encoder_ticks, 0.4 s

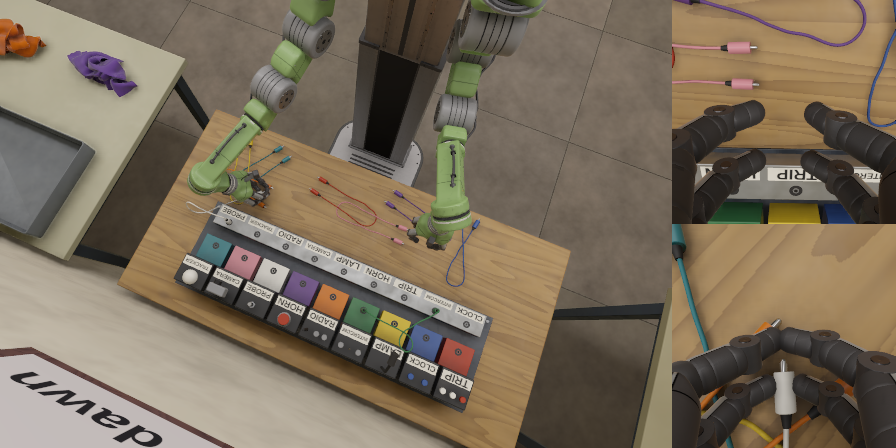R joints 17 15 33 34 67 -138 -7, 464 -254 25, -34 36 -87, 73 68 0, 0, tips 18 -7 144, 18 4 142, -18 12 146, -18 -12 146. L joints 13 -27 73 67 62 -150 -41, 439 277 165, 0 0 -100, 0 100 0, 24, tips 18 20 147, 18 -20 147, -18 -20 147, -18 20 147. Torso joints 784. Base. Camera 755 138 1237, -23 -10 -97, -40 92 0
2247,2216,2426,2436,2812,480,1969,0,18,-7,144,18,4,142,-18,12,146,-18,-12,146,2192,1746,2877,2809,2749,346,1577,24,18,20,147,18,-20,147,-18,-20,147,-18,20,147,784,0,0,2048

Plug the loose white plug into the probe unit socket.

2270,2152,2500,2447,2846,498,2070,8,18,-12,146,18,12,147,-18,12,147,-18,-12,146,2192,1746,2878,2809,2749,346,1577,24,18,20,147,18,-20,147,-18,-19,147,-18,19,147,784,0,0,2048
